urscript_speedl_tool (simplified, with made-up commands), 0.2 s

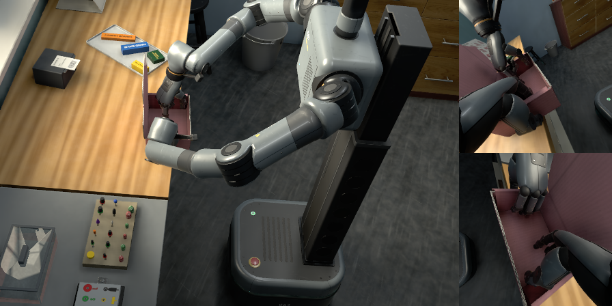R -40 1297 1350, 31 92 24, -72 39 -58, 30, tips 20 25 124, 28 99 125, 6 44 75, -13 40 67. L -40 1314 1184, 10 99 1, 9 0 -100, 9, tips 17 -35 122, 25 -60 124, 6 -62 123, -14 -65 120. Base. Camera 2095, 8 74 67, 99 -11 0

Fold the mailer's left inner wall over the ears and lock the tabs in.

right: speedl(in_tool([0.000, 0.000, 0.000, 0.00, 0.00, 0.00]), a=5)
right: rq_move(158)
right: set_thumb([0.000, 0.000, 0.000])
right: set_index([0.000, 0.003, -0.001])
right: set_middle([0.000, 0.000, 0.000])
right: set_ring([0.000, 0.000, 0.000])
left: speedl(in_tool([0.000, 0.000, 0.000, 0.00, 0.00, 0.00]), a=5)
left: rq_move(255)
left: set_thumb([0.002, -0.019, -0.011])
left: set_index([-0.001, 0.012, -0.006])
left: set_middle([0.000, 0.016, -0.006])
left: set_ring([0.001, 0.006, 0.000])
set_base([0.000, 0.000, 0.00])
